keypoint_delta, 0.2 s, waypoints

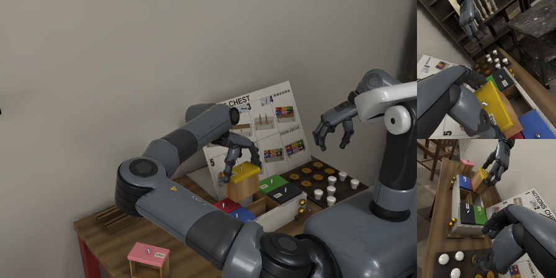R 371 728 1224, -2 100 -1, -100 -2 -7, 43, tips 17 17 124, 26 77 125, 6 77 124, -13 40 67. L 91 740 1105, 8 100 -5, -78 3 -63, 92, tips 17 9 123, 29 -101 125, 6 -99 124, -13 -41 58. Base. Camera 936, 0 50 87, 100 0 0

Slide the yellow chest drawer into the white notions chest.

R500500500505500500496499499t500499500i500500500m500500500r500500499 L518510530513501512491499493t500493502i500502501m500505500r500499500 B500500500
